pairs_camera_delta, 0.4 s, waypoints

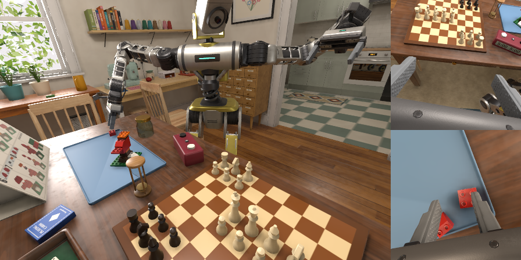R -445 -25 943, -25 94 23, -55 -33 77, 44. L 442 -234 594, -59 79 -16, -58 -28 76, 110. Base. Camera 428, -6 -90 -43

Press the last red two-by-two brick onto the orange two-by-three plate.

R: position x=-9 y=+11 z=+22 rotation rx=+0.2 ry=+2.7 rz=+1.3 | L: position x=+0 y=+0 z=+0 | base forward=+0 left=+0 turn_left=+0.0
